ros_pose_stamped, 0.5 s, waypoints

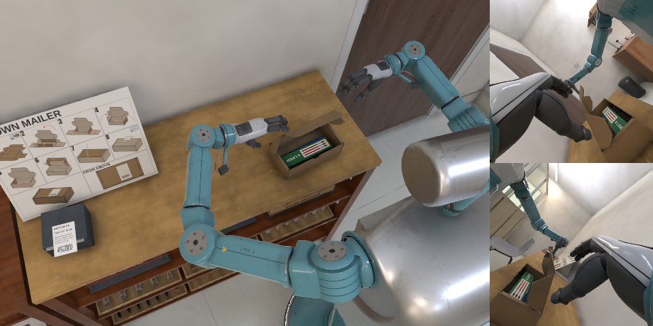R 553 -139 997, -7 71 -70, -1 70 72, 85, tips 15 -3 124, 21 97 125, 4 97 126. L 516 154 991, 7 -65 -75, 10 76 -65, 85, tips 15 3 124, 21 -97 125, 4 -97 125. Base. Camera -40 516 1964, 45 -23 -87, -40 -91 3
right_pose: {position: {x: 0.5530, y: -0.1389, z: 0.9972}, orientation: {x: 0.019, y: -0.921, z: -0.388, w: 0.028}}
right_gripper: {position: 0.0852}
right_thumb: {thumb_x: 0.0152, thumb_y: -0.0034, thumb_z: 0.1244}
right_index: {index_x: 0.0210, index_y: 0.0969, index_z: 0.1252}
right_middle: {middle_x: 0.0041, middle_y: 0.0968, middle_z: 0.1256}
left_pose: {position: {x: 0.5155, y: 0.1542, z: 0.9910}, orientation: {x: 0.034, y: 0.936, z: -0.348, w: 0.049}}
left_gripper: {position: 0.0846}
left_thumb: {thumb_x: 0.0151, thumb_y: 0.0028, thumb_z: 0.1239}
left_index: {index_x: 0.0209, index_y: -0.0965, index_z: 0.1253}
left_middle: {middle_x: 0.0043, middle_y: -0.0971, middle_z: 0.1251}
base: {forward: 0.0000, left: 0.0000, turn_left: 0.000}

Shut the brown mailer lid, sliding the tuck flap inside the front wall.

right_pose: {position: {x: 0.5376, y: -0.0797, z: 0.9732}, orientation: {x: 0.091, y: -0.932, z: -0.351, w: 0.003}}
right_gripper: {position: 0.0858}
right_thumb: {thumb_x: 0.0150, thumb_y: -0.0034, thumb_z: 0.1243}
right_index: {index_x: 0.0210, index_y: 0.0970, index_z: 0.1252}
right_middle: {middle_x: 0.0041, middle_y: 0.0967, middle_z: 0.1246}
left_pose: {position: {x: 0.5197, y: 0.1043, z: 0.9710}, orientation: {x: 0.019, y: 0.941, z: -0.334, w: 0.042}}
left_gripper: {position: 0.0834}
left_thumb: {thumb_x: 0.0159, thumb_y: 0.0022, thumb_z: 0.1247}
left_middle: {middle_x: 0.0038, middle_y: -0.0965, middle_z: 0.1247}
base: {forward: 0.0000, left: 0.0003, turn_left: 0.000}
